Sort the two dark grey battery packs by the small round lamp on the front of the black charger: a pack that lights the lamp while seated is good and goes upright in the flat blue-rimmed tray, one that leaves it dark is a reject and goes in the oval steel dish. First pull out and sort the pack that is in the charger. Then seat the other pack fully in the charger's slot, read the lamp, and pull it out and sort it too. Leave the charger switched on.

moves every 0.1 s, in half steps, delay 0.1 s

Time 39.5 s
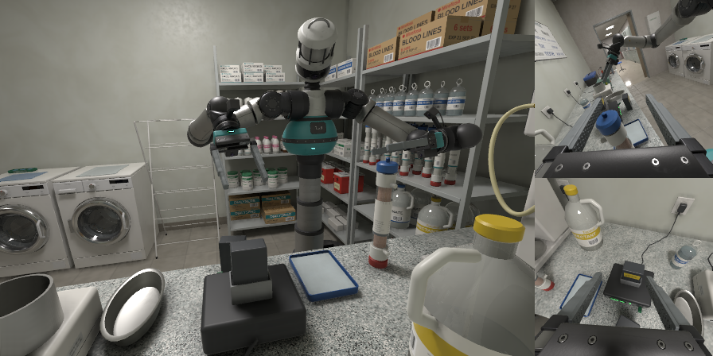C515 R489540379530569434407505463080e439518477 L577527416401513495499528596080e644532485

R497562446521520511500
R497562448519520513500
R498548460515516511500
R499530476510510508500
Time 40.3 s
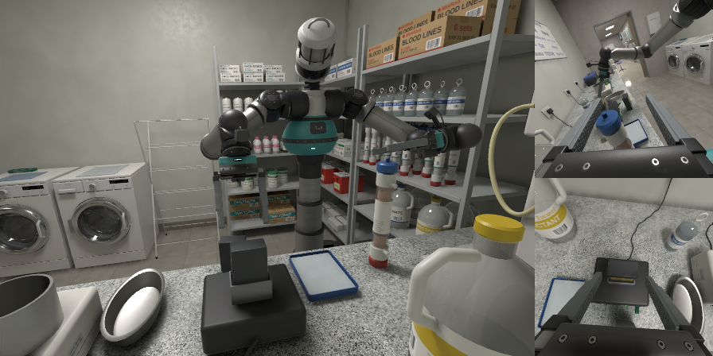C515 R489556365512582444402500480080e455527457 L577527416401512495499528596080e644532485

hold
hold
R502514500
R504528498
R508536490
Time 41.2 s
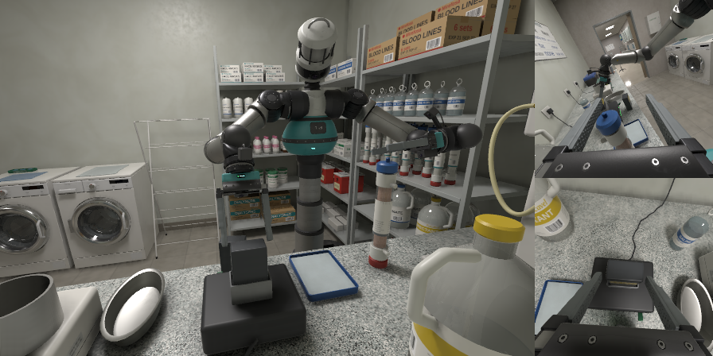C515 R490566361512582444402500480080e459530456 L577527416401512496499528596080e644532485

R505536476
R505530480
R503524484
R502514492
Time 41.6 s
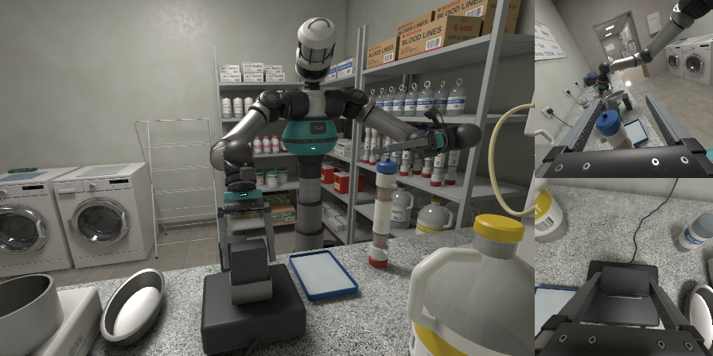C515 R492574355512582444402500480080e464532453 L577527416401512495499528596080e644532485

hold
R500500500
R500498500500500500460
R500500500500500500460
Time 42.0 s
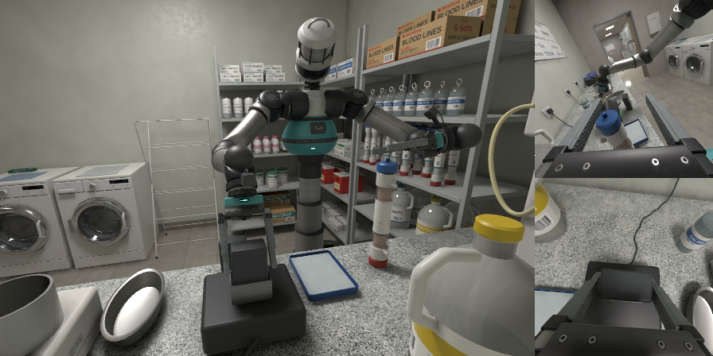C515 R492576354512582444402500479080e465533452 L577527416401512495499528596080e644532485

R500500500500500500460
R500500500500500500490
R500500500500500500490
R500500500500500500490
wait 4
R500480500
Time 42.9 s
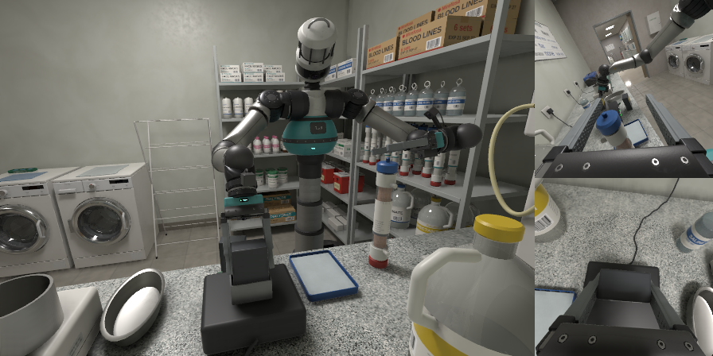C515 R492576354512582444402500479070e465533452 L577527416401512496499528596080e644532485

R500458500
R500434498
R502426502
R512426509
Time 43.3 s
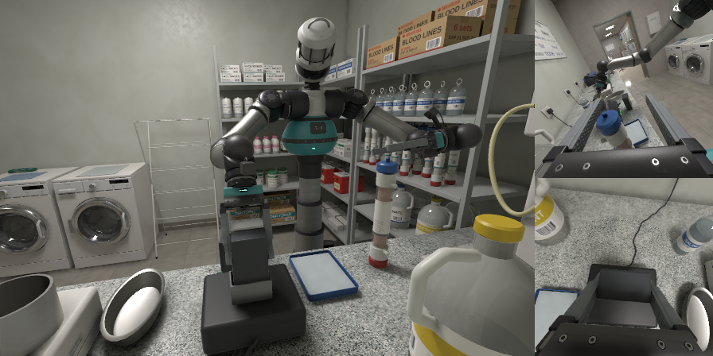C515 R492568354512582444402500480070e464530451 L577527416401512496499528596080e644532485

R527440521
R552468536
R573496551e508524510
R581520556
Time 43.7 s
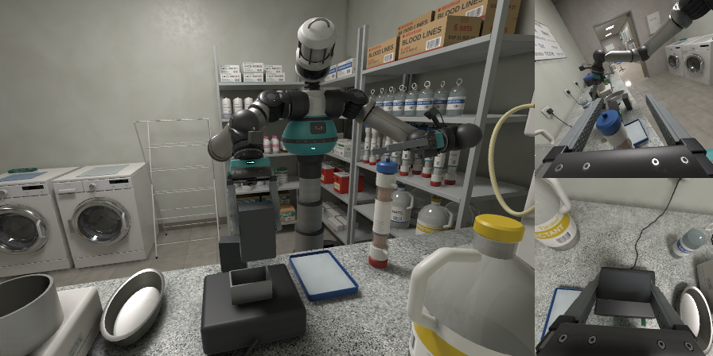C515 R498556359511582444402500480070e463528450 L577527416401512496499528596080e644532485

R581532554
R579542554
R575546552
R573550551
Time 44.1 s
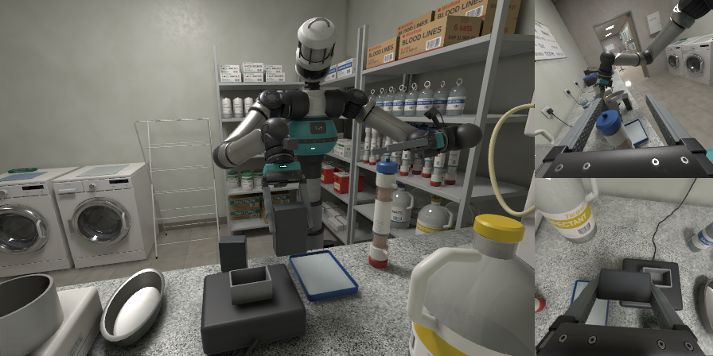C515 R515563371511582444402500480070e467535453 L577527416401512496499528596080e644532485

R570554549
R564556545
R554552537
R535540524
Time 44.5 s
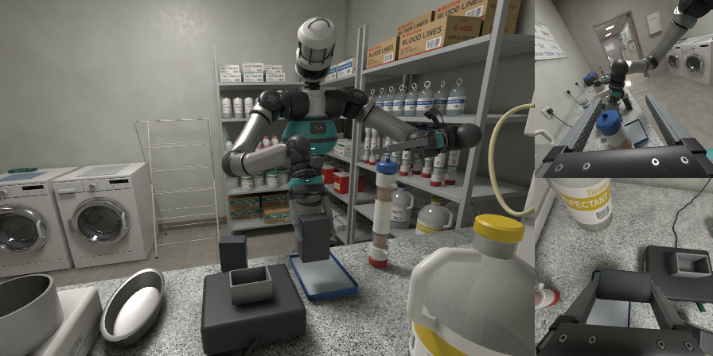C515 R530575382512582444402500480070e473543457 L577527416401512496499528596080e644532485

R519530513
R506516506
R502504504
hold
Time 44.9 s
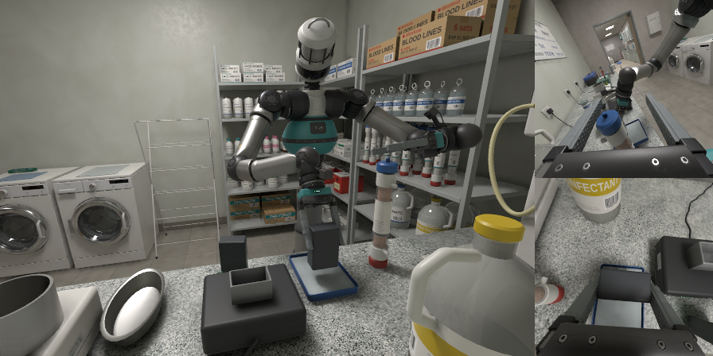C515 R536582385512582444402500480070e476547459 L577527416401512496499528596080e644532485

hold
hold
R500508504
R502520508500502500500
R502528508
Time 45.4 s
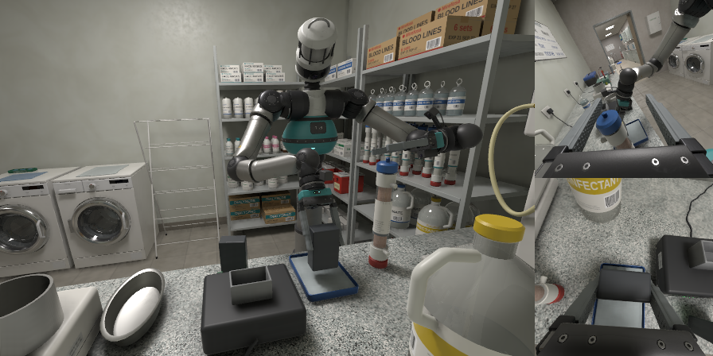C515 R536584386512582444402500480070e476547459 L577527416401512496499528596080e644532485

R500530506
R500524504
R500518502500500500510
R500510500
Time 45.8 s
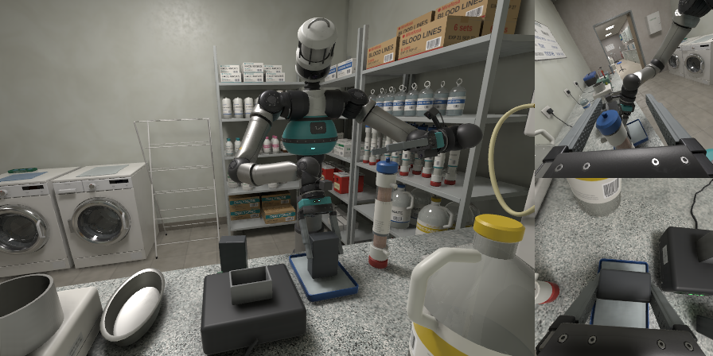C515 R536590387511582444402500480070e476549461 L577527416401512496499528596080e644532485

R500506502
hold
hold
hold
R499484512
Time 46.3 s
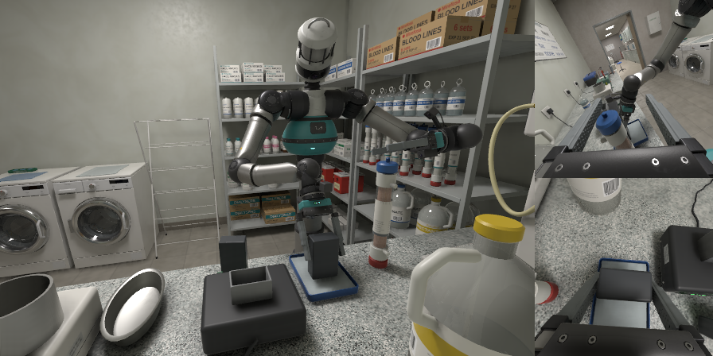C515 R536590387511582444402500480080e476549462 L577527416401512496499528596080e644532485

R495464524
R492448534
R490440541
R488446539500502500500
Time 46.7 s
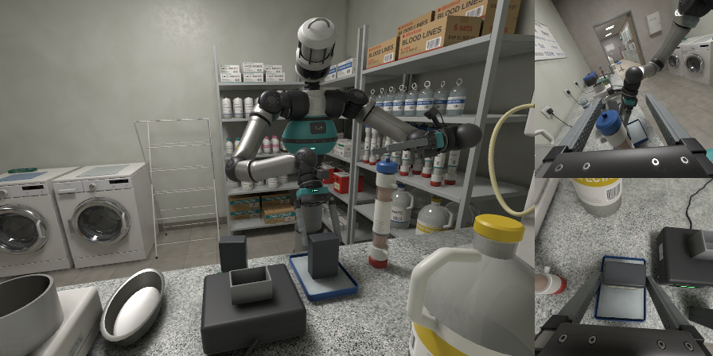C515 R535582393512582444402500480080e473548462 L577527416401512496499528596080e644532485

R480458533
R451470526502506500500
R423478524502508502500
R407484523502508502500
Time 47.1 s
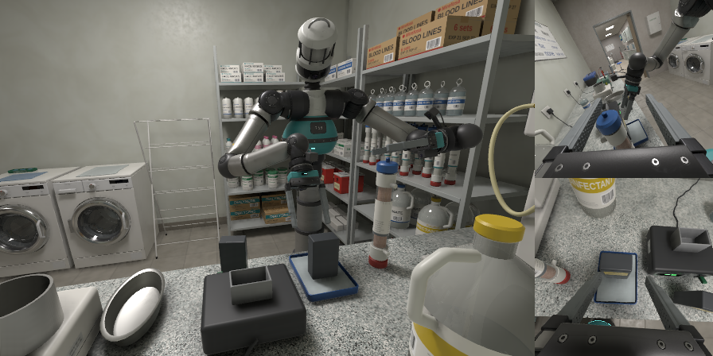C515 R527573399510582444401500484080e467546464 L577527416401512496499528596080e644532485

R399488521502508500500
R397492517502510500500
R397496515502510500500
R396500511502510500500
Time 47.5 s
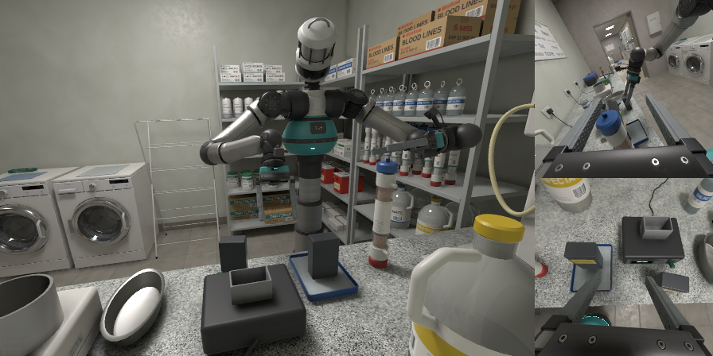C515 R505571404506583444400500490080e449535474 L577527416401512496499528596080e644532485

R398504509502510500500e438408551
R408508504502508500500e456418542
R422510500502506502500e476462541
R444514497e493498530
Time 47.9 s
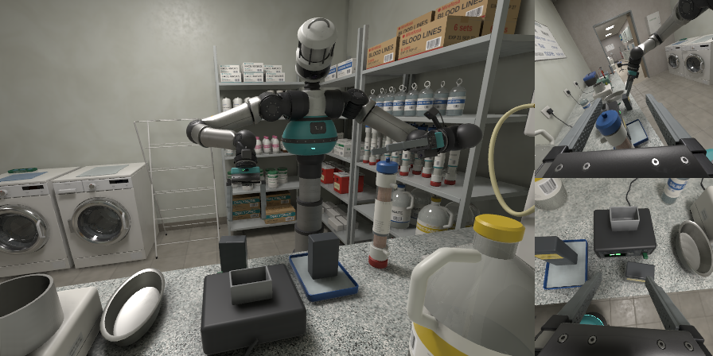C515 R483572405502584445400501497080e436516485 L577527416401512496499528596080e644532485

R464518494500504502500e499506516
R482512495
R494504498500502500500
hold
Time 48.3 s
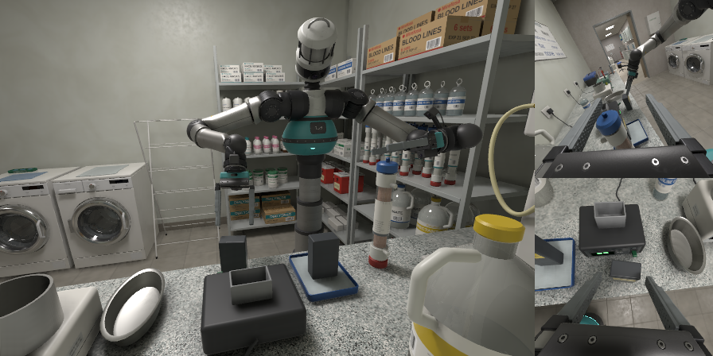C515 R476575404501584446400500499080e435516489 L577527416401512496499528596080e644532485

hold
hold
R498514500500502500500
R496528498500504500500
R496536490500504500500
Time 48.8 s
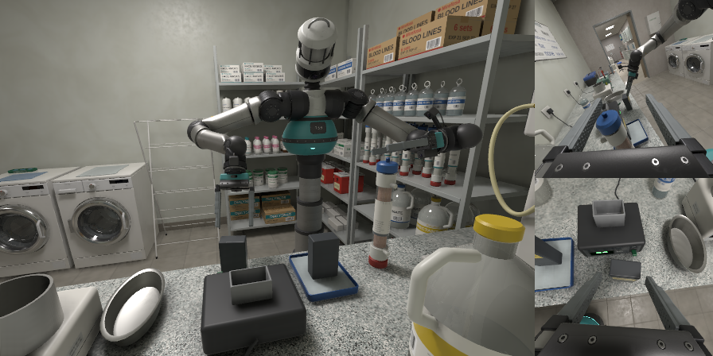C515 R476577404500584446400500500080e435517489 L577527416401512496499528596080e644532485

R497540480
R497542474
R497542472500502498500
R499540474
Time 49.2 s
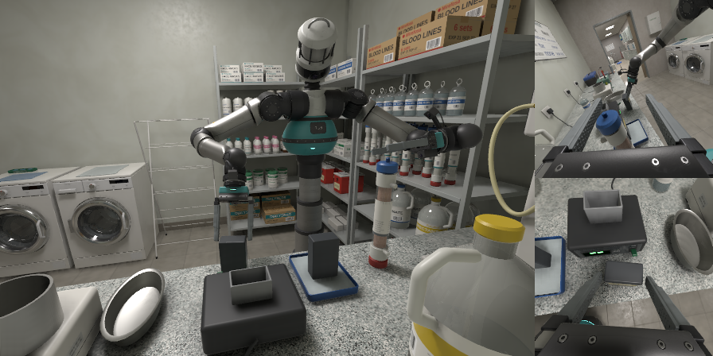C515 R476586400499584446400500502080e438523488 L577527416401513495499528596080e644532485

R501536476
R501530480
R499522484
R498512492
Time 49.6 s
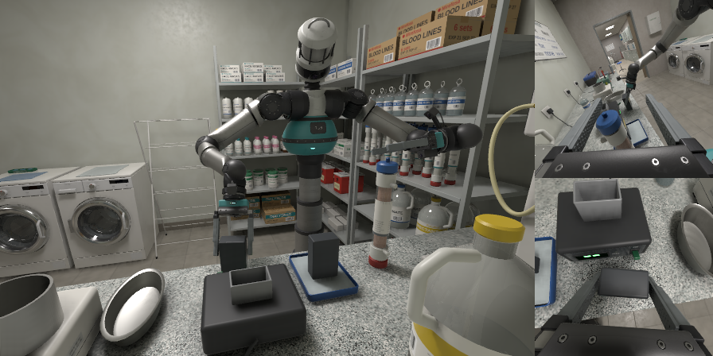C515 R476593395500584446400501502080e442531485 L577527416401513495499528596080e644532485

hold
R500500500
R500500500500500500460
R500500500500500502460
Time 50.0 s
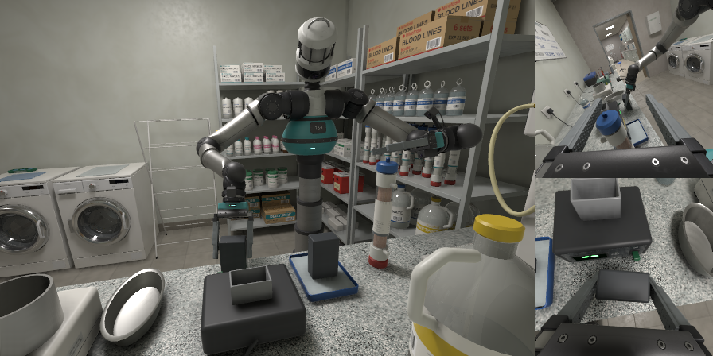C515 R476594394500584446400501502080e443532485 L577527416401512495499528596080e644532485

R500500500500500500460
R500500500500500500460
R500500500500500500490
R500500500500500500490
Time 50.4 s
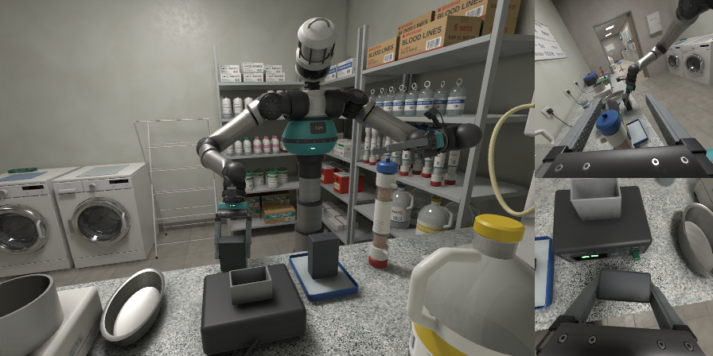C515 R476594394499584446400500502070e443532485 L577527416401512496499528596080e644532485

R500500500500500500490
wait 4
R500480500500498500500
R502458496
R507430484498494500500
R515414473500488500500
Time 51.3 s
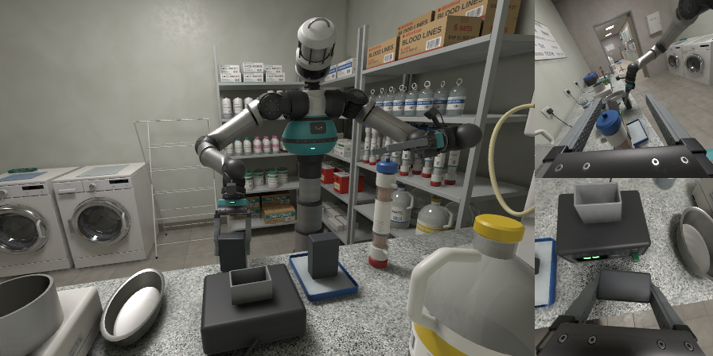C515 R476590394500584446400501501070e442530484 L577527416401512496499528596080e644532485

R522412459500486500500
R525418447500486500500
R531428434500486500500
R533436428498486500500
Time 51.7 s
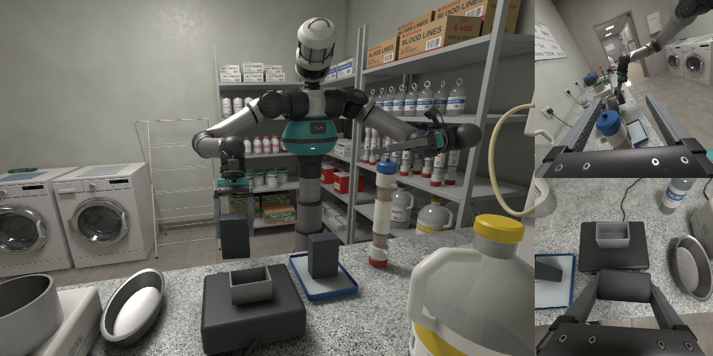C515 R480573385505584447400500492070e443526476 L577527416401512495499528596080e644532485

R533452428498488500500
R529466435498488500500
R524480449498490500500
R516490465
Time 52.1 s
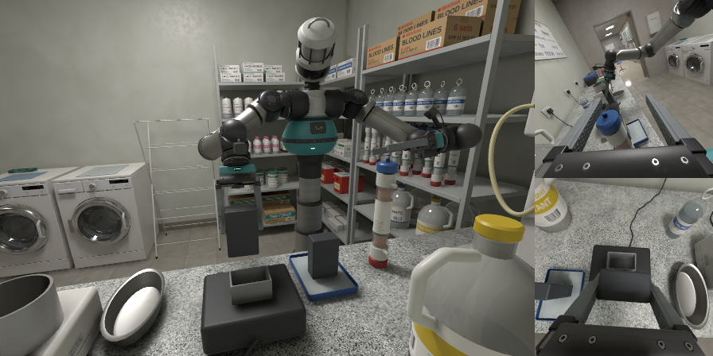C515 R487563370510584447402500482070e453528461 L577527416401513495499528596080e644532485

R507496484
R502498496
hold
hold
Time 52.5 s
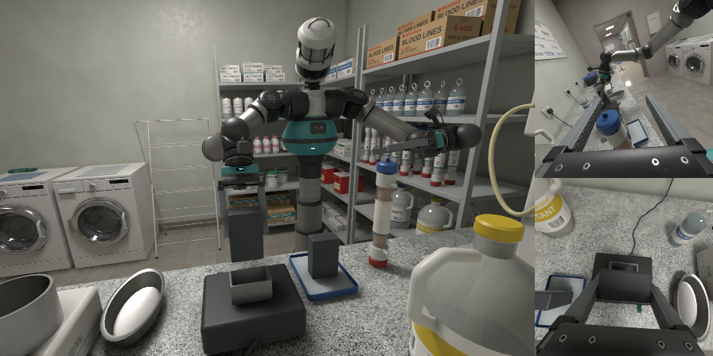C515 R489562365511584447402500480070e456528457 L577527416401512495499528596080e644532485

hold
R505502472
R509506445502500498500
R511510445
R506510464
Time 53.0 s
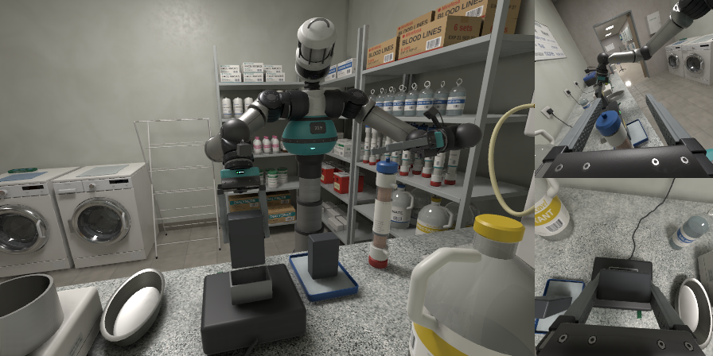C515 R490563359512584448402501479070e461528453 L577527416401512495499528596080e644532485

R501510484
R500510496
R502518500
R500522500
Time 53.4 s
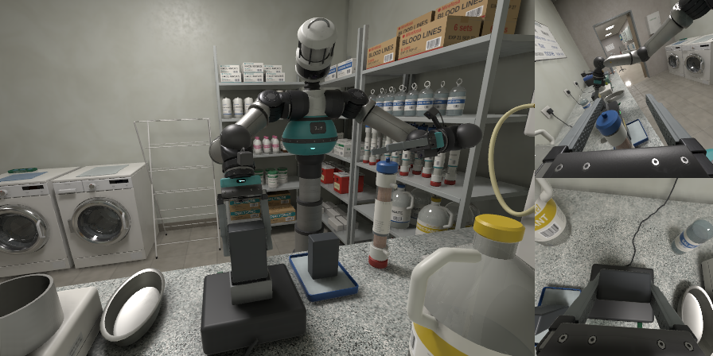C515 R491566354512584448402501479070e465528449 L577527416401512495499528596080e644532485

R500514502
hold
hold
hold
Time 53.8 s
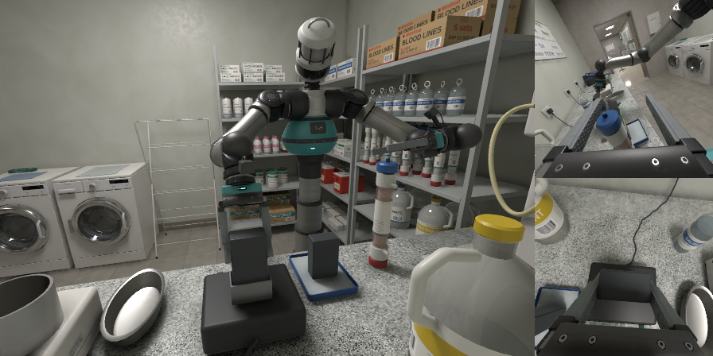C515 R492569354512584448402501479070e465529450 L577527416401512496499528596080e644532485

hold
R498510500
R500522500
R502530502
R502526502
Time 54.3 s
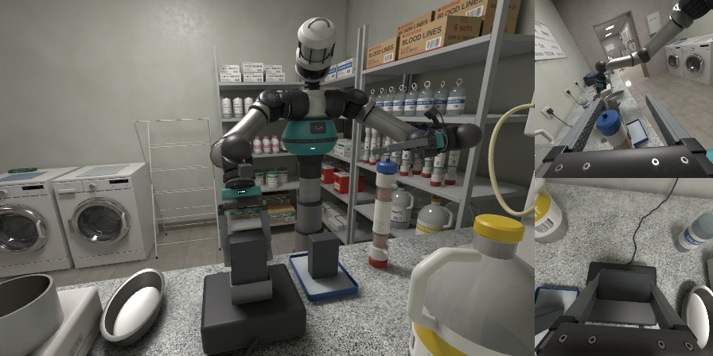C515 R491572354512584448402501480070e466530450 L577527416401512496499528596080e644532485

R500522502
R500516500
R500514502
hold
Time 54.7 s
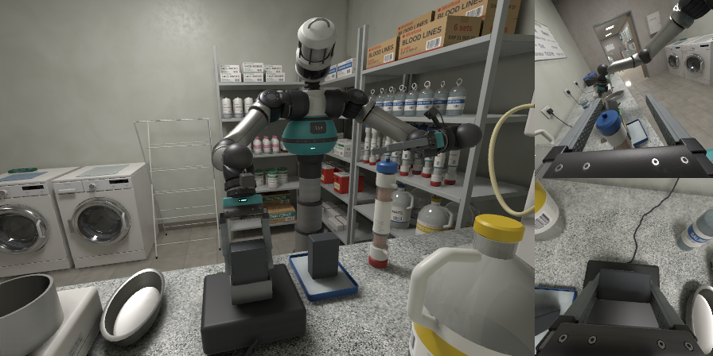C515 R491576354511584447402500480070e466532451 L577527416401512496499528596080e644532485

hold
hold
hold
R500494502
R500472502
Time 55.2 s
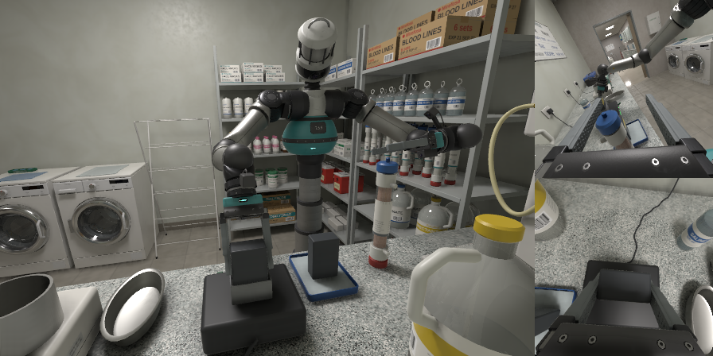C515 R491576354511584447402500479070e466532451 L577527416401512496499528596080e644532485

R500442500
R500428502
R502436510
R505452524
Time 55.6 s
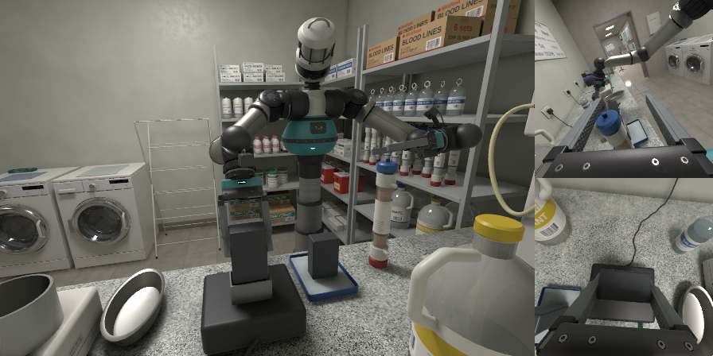C515 R491565355512584448402501480070e465528449 L577527416401512496499528596080e644532485

R515468553
R524482581e460514544
R533498597
R539510598
